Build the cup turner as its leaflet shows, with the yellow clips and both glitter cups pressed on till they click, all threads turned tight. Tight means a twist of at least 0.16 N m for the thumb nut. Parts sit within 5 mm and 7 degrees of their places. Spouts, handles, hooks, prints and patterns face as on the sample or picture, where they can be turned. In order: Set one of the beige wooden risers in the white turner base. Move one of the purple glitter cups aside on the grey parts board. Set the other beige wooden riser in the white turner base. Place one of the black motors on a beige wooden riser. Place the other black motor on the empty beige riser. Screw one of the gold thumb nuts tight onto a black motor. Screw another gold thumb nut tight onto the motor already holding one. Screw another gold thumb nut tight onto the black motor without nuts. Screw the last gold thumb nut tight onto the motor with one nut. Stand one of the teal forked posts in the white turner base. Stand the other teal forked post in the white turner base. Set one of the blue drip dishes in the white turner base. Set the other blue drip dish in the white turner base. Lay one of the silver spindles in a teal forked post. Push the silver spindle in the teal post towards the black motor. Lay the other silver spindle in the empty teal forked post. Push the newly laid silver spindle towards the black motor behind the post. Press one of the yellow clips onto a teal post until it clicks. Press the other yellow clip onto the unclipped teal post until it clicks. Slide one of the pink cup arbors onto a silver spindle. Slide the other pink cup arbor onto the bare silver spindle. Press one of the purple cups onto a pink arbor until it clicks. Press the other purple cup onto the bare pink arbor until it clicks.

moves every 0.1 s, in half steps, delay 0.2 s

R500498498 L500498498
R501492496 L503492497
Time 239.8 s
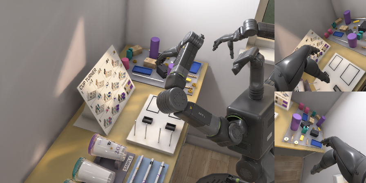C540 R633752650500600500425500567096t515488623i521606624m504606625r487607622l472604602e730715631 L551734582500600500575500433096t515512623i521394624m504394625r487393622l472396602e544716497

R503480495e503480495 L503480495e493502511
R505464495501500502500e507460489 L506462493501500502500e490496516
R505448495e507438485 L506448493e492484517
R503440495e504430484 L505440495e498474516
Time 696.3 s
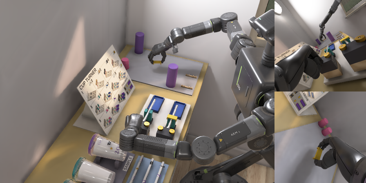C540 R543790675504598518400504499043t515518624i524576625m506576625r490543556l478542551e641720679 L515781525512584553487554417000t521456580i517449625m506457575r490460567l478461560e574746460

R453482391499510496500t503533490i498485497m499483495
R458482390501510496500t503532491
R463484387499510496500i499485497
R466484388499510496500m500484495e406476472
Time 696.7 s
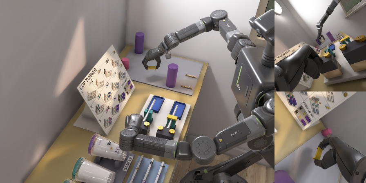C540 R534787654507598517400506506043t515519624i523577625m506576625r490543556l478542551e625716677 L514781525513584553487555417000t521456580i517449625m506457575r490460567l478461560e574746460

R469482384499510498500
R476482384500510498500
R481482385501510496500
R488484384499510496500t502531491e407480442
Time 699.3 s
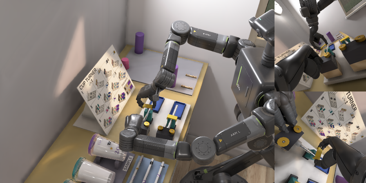C540 R526778559521597513407515533043t515518624i524576625m506576625r490543556l478542551e561707618 L514781524513584553487555417000t521456580i517449625m506457575r490460567l478461560e574746460

Li500502499
Li500502499
Li500502499
R500504502 Li500502499
R500506502 Li500502499
R500510500 Li500502499
R500508500499502498500 Li500502499
R500510500 Li500502499
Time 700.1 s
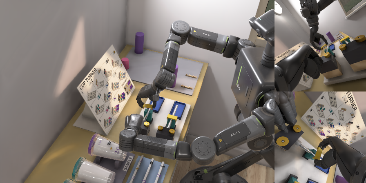C540 R526779559521597513407515533043t515518624i524576625m506576625r490543556l478542551e561707619 L514781524513584553487555417000t521456580i517449625m506457575r490460567l478461560e574746460

R500508500
R500510500
R500508500
R498508501
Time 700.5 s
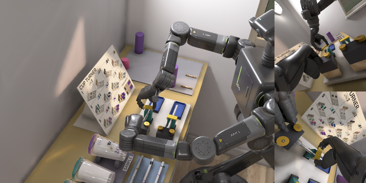C540 R526780559522597512407517534043t515518624i524576625m506576625r490543556l478542551e561708618 L514781524513584553487555417000t521456580i517449625m506457575r490460567l478461560e574746460

R498506501
R500506502
R502506500
R502506499 Li500503499
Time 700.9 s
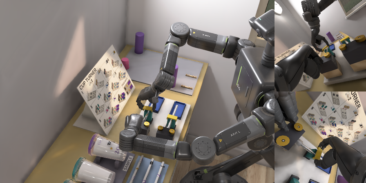C540 R526782559522597512407517534043t515518624i524576625m506576625r490543556l478542551e561709618 L514781525513584553487555417000t521456580i517449625m506457575r490460567l478461560e574746460

R504504499
R504502499503500507500
R506504499505500515500
R507506497507500522500
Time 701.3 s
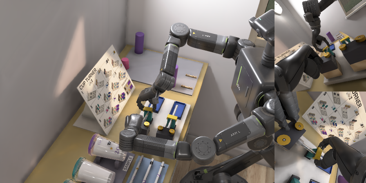C540 R527783559522597512407516534043t515518624i524576625m506576625r490543556l478542551e561710618 L514781524513584553487555417000t521456580i517449625m506457575r490460567l478461560e574746460

R507508497507500522500
R504508499507500514500
R502510500
hold
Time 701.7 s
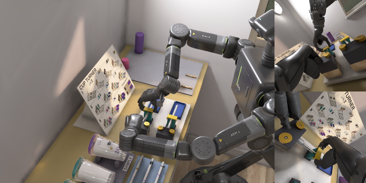C540 R527784559510598516406504535043t515519624i524577625m506577625r490543556l478542551e560710616 L514781525513584553487555417000t521456580i517449625m506457575r490460567l478461560e574746460

R500504502
hold
Rt503531491
Li500503498
Rt502518496i499492499m499491498
R500500502t500502500i500499500m500499500
Rt500499500i500501500m500501500
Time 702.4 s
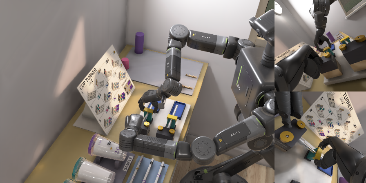C540 R528785559507598518406501535043t515518624i524576625m506576625r490543556l478542551e560711615 L514781524513584553487555417000t521456580i517449625m506457575r490460567l478461560e574746460

Rt500499500i500501500m500501500
Rt500499500i500502500m500502500
Rt500498500i500502500m500502500
R500494500498500501500t500494500i500505500m500505500r500499502l500499501
R500486500493500503500t499496500i500504500m500503500r500498506l500500503e504486511
R500478502488500506500t499505500i500495500m500494500r500497510l501497508
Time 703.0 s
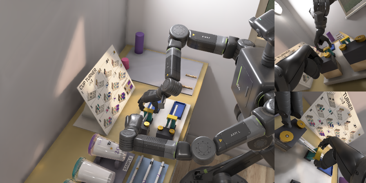C540 R528785559508598518406501535049t516516625i524580625m506579626r490543556l478542551e560711615 L514781525513584553487555417000t521456580i517449625m506457575r490460567l478461560e574746460

R501480504482500508500t500506500i500495500m500495500
R501484504477498509500i500495500m500494500
R501488502477498509500t500505500i500495500m500494500
R501492502484500507500i500495500
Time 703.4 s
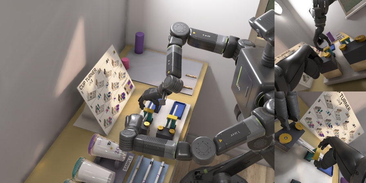C540 R528782559504599511406500535046t515516625i524578625m506577626r490540565l479539558e561708619 L514781525513584553487555417000t521456580i517449625m506457575r490460567l478461560e574746460

Rt500504500i500495500m500494500
Rt500504500i500495500m500494500 Li500502499
R498502500t500504500i500495500m500494500
Rt500505500i500495500m500494500
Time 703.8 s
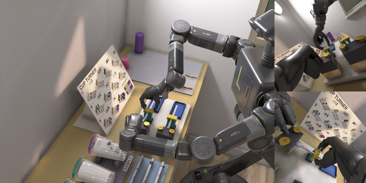C540 R528780559500600500406500534036t515521625i524573625m506571626r490540566l479539559e563709625 L514781525513584553487555417000t521456580i517450625m506457575r490460567l478461560e574746460

Rt500505500i500495500m500494500
R498502500t500505500i500495500m500494500 Li500502499
Rt500505500i500495500m500494500
R500502500t500505500i500494500m500494500
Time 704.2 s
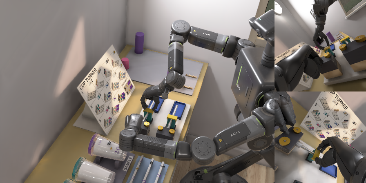C540 R528781559500600500406500534024t515526625i524567626m506564626r490540566l479539559e563709625 L514781525513584553487555417000t521456580i517450625m506457575r490460567l478461560e574746460

Rt500505500i500494500m500494500 Li500501499
Rt500505500i500494500m500494500
Rt500505500i500494500m500494500 Li500501499
R498500501t500506500i500494500 Li500501499
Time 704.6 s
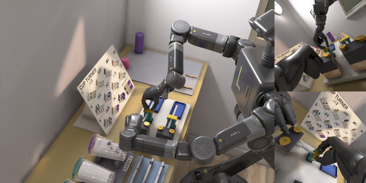C540 R528781559500600500406500534011t515532625i524560626m506557626r490540566l479539559e563709625 L514781525513584553487555417000t521456580i517450625m506457575r490460567l478461560e574746460

Rt500506500i500494500 Li500501499
R498504501t500506499m500499499 Li500501499
R500508500t500503499i499497499m500498499 Li500501499
R500512500t501515494i498492497m499493496r500501498l500501499 Li500501499
